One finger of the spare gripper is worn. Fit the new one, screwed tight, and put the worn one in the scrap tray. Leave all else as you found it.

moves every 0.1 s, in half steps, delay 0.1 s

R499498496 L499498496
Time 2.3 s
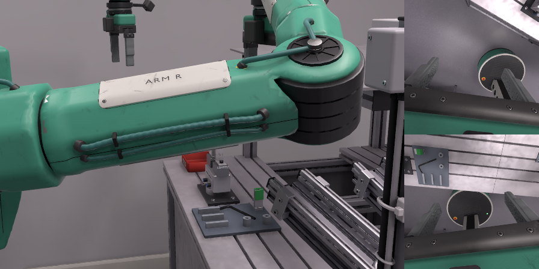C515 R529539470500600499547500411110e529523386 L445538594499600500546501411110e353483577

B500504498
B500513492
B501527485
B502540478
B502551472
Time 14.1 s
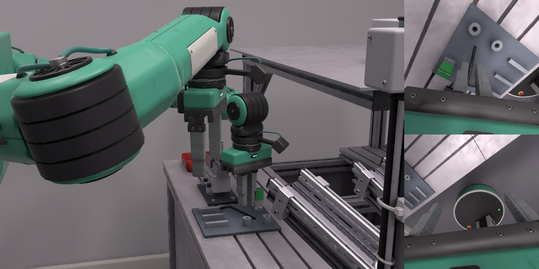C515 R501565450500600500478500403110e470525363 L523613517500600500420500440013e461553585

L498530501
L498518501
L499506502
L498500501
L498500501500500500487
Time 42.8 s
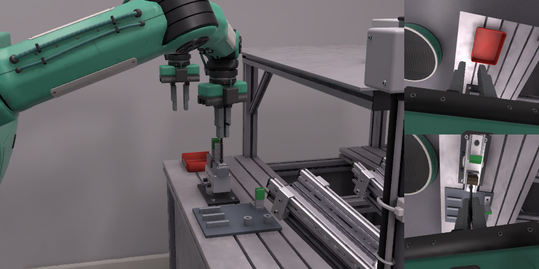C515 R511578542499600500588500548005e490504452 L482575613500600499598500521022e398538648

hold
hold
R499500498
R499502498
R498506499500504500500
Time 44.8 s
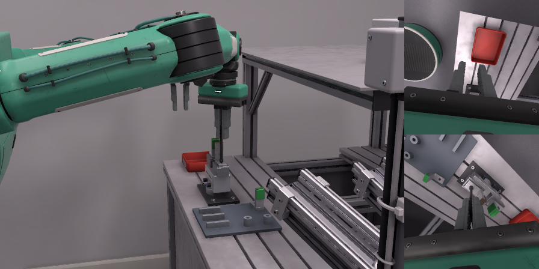C515 R511579545499600499403499526005e493517453 L482575613500600499598500521022e398538648

R495500497502376499500
R495500495501376502500
R495500495501376502500
R494500493500378500500
R496500493502378499500
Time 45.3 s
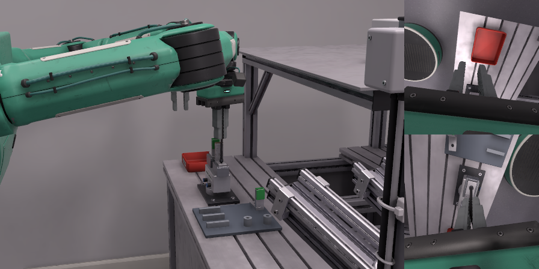C515 R509579544499600498433498426005e494521453 L482575613500600499598500521022e398538648

R497500490502376499500
R499500490500376500500e502508499
R500500492500376500500
R502500491500378500500
R502500491500378500500
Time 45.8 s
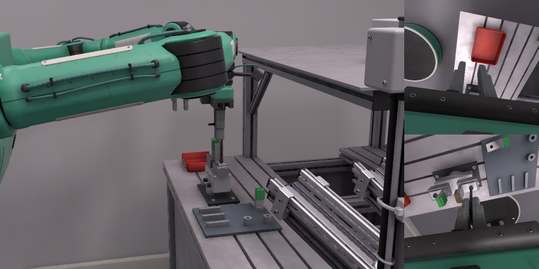C515 R509579543499600499536499407005e495523451 L482575613500600499598500521022e398538648

R504500491501376498500
R504500493501388498500
R503498495500442500500
R499496498498496501500
R499492498498516499500
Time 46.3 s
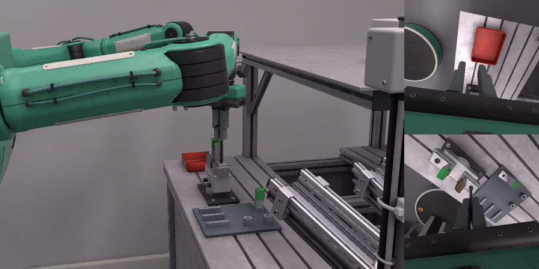C515 R510579542499600499587501450005e496525450 L482575613500600499598500521022e398538648

R499488496499516498500
R498488499501550498500
R496494499499592498500
R495498504500616500500e496490509
R495498505500620500500
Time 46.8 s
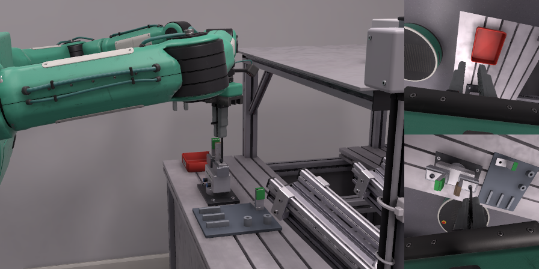C515 R509578543500600499545499411005e495523451 L482575613500600499598500521022e398538648

R497498505500620500500
R497498503500620500500
R499498502500622500500
R501498502500620500500e496488507
R502498501500622500500
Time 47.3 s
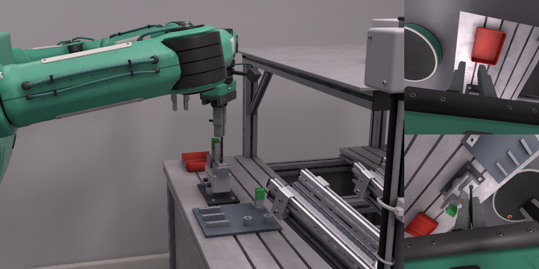C515 R509578544499600498442498419005e494520452 L482575613500600499598500521022e398538648

R504496501500620500500
R504498499499622498500
R504498499499622498500
R503498497500620500500
R503498497500622500500e495484504
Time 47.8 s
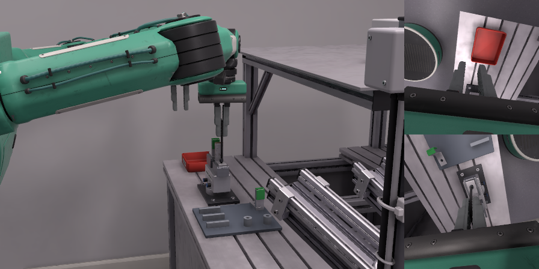C515 R511578545499600499401499513005e493517453 L482575613500600499598500521022e398538648

R503498495500622500500
R502498493499622498500
R502498493500622500500
R502498491500622500500
R500498492498622501500
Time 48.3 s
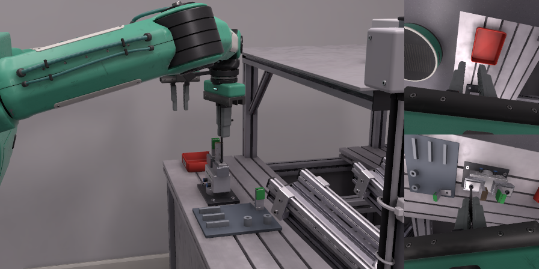C515 R512578544499600500467499594005e492512452 L482575613500600499598500521022e398539648

R498498492498620501500
R496496493500620500500e491472505
R495498491500622500500e491472505
R494496493498622501500
R492498494498614501500
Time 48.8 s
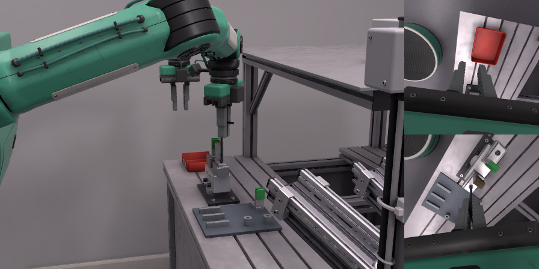C515 R512578542499600500568501573005e490505452 L482575613500600499598500521022e398539648

R495498497500572500500
R497498497500528500500
hold
hold
R499500496
R499502496
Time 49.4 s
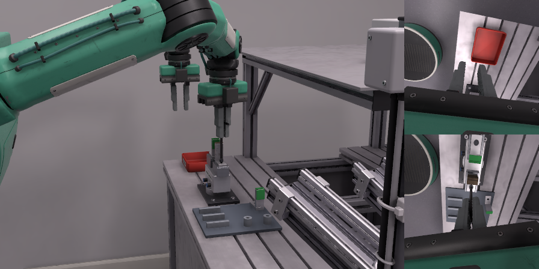C515 R511578542499600500588501548005e489503453 L482575613500600499598500521022e398539648

R498506499500506500500
R498508499500510500500
R498506499500496500500
R499502498500472500500
R501502498502432499500
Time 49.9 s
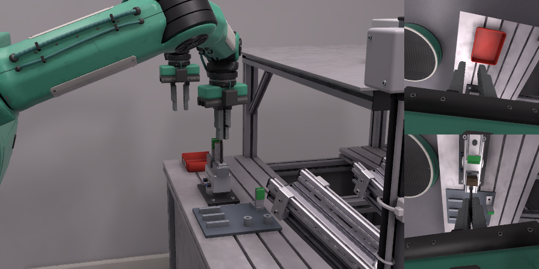C515 R511579542500600500587501549005e490504453 L482575613500600499598500521022e398539648

R502502499502398499500
R502502501500380500500
R503502503500376500500
R501502504502374499500
R501502502502374499500
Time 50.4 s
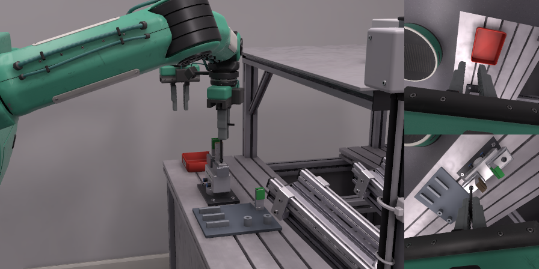C515 R512579543499600499513501599005e492511453 L482575613500600499598500521022e398539648

R499502502502374499500
R499502502502376499500e504520505
R496502501502376499500
R496502501502374499500
R496500499502374499500
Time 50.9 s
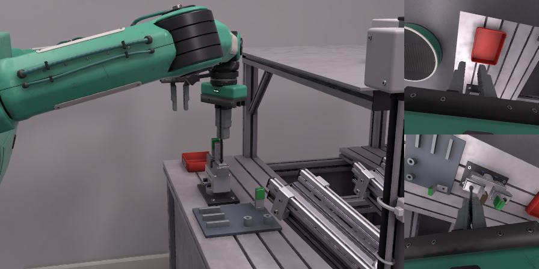C515 R511579544499600499411500545005e493515453 L482575613500600499598500521022e398539648

R496500499500376500500
R493500498500374500500
R493500496502374499500
R494500493502374501500
R496500493501374502500
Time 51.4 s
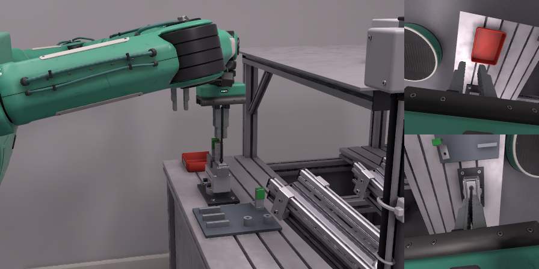C515 R510579544500600499414499450005e494520453 L482575613500600499598500521022e398539648

R496500493500376500500e502512501
R498500492500376500500e501508498
R499500490502376499500
R499500490500376500500
R502500491500376500500
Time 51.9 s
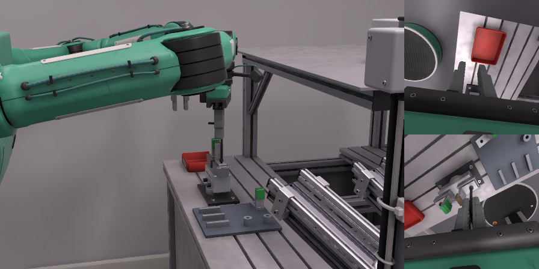C515 R509579543500600499507499400005e495522451 L482575613500600499598500521022e398539648

R502500491500376500500
R504500493500376500500
R502500493500386500500
R501498496500438500500
R499496496500496500500
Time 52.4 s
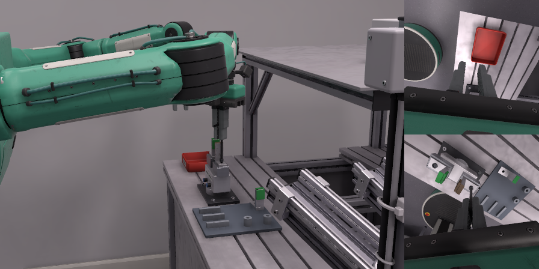C515 R510579542500600499590500457005e496525450 L482575613500600499598500521022e398539648

R499490496500516500500
R499488496
R499490496
hold
hold
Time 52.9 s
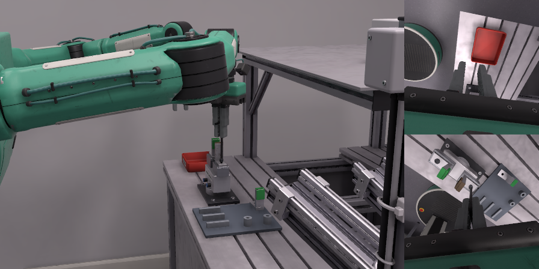C515 R510578542500600499587500451005e495524450 L482575613500600499598500521022e398539648

hold
R497484497 L509488471
R495470489499502498500 L521480440
R489466451499512498500 L537486407
R480470412502522499500e507478413 L545498384e591498461
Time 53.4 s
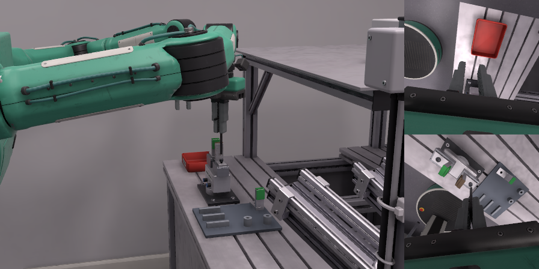C515 R508573536501600499584499446005e496522446 L488573600500600499598500521022e407538645

R472476381502528501500 L548506373e596496451
R465478366501530502500 L547508371
R462482363498532501500 L547510375500500500500
R463482365498532501500 L547510375
R465482364499532502500e472494369 L547510375
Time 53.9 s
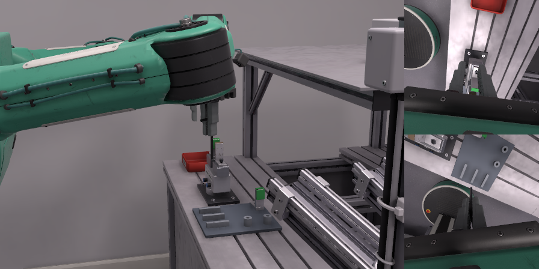C515 R501568506501600500569499427005e495518413 L499575570500600500598500521022e431538630

R464482363499532502500e462494369 L547510377
R464482361498532501500e452496372 L542508389
R462482361498532501500e444506370 L536508405
R463482365500532500500e433506375 L524516437
R463484367500532500500 L511524466
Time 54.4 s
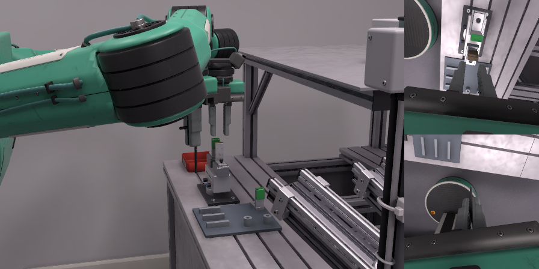C515 R493564471500600500546500411005e481518379 L510578544500600500598500521022e448539611

R467484380498530501500 L501518487
R471486396499526502500 L499506498
R480502427499518502500
R488516458498510501500
R493514483
